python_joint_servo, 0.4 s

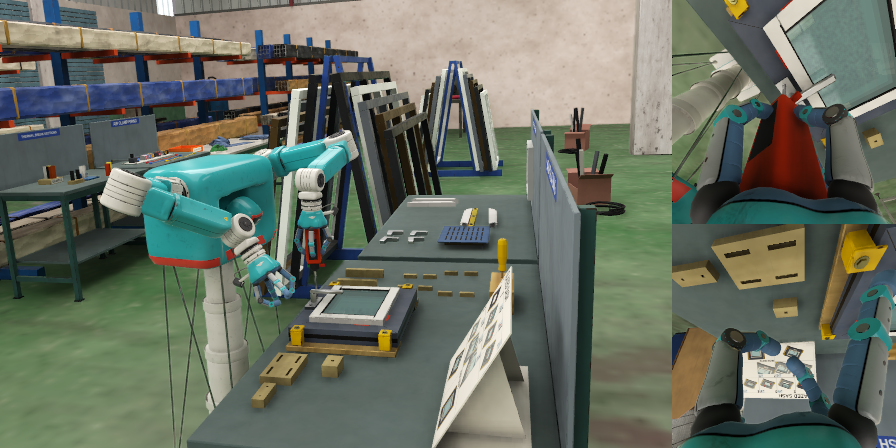R joints 86 87 -103 133 46 -52 38, 444 -344 173, 57 0 -82, 58 71 40, 14, tips 0 -14 111, 96 0 109, 0 13 111, -96 0 109. L joints 103 22 -86 95 -77 77 111, 371 -29 213, -1 0 -100, 94 35 -1, 35, tips 0 23 122, 24 0 122, 0 -25 122, -24 0 122. Torso joints 530. Base. Camera 1224 -1654 712, -42 88 -22, 91 42 -5
right.servo_j([1.500, 1.526, -1.805, 2.314, 0.802, -0.906, 0.655])
right.gripper.move(0.014)
right.move_thumb(0.000, -0.014, 0.111)
right.move_index(0.096, 0.000, 0.109)
right.move_middle(0.000, 0.013, 0.111)
right.move_ring(-0.096, 0.000, 0.109)
left.servo_j([1.793, 0.391, -1.499, 1.657, -1.342, 1.341, 1.939])
left.gripper.move(0.035)
left.move_thumb(0.000, 0.023, 0.122)
left.move_index(0.024, 0.000, 0.122)
left.move_middle(0.000, -0.025, 0.122)
left.move_ring(-0.024, 0.000, 0.122)
torso.move(0.530)
base.move(0.000, 0.000, 0.000)

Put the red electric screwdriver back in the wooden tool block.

right.servo_j([1.499, 1.525, -1.805, 2.313, 0.801, -0.905, 0.655])
right.gripper.move(0.013)
right.move_index(0.097, 0.000, 0.107)
right.move_middle(0.000, 0.014, 0.111)
right.move_ring(-0.096, 0.000, 0.108)
left.servo_j([1.859, 0.426, -1.433, 1.642, -1.264, 1.415, 1.902])
left.gripper.move(0.020)
left.move_thumb(0.000, -0.008, 0.101)
left.move_index(-0.018, 0.000, 0.089)
left.move_middle(0.000, 0.018, 0.089)
left.move_ring(0.018, -0.002, 0.089)
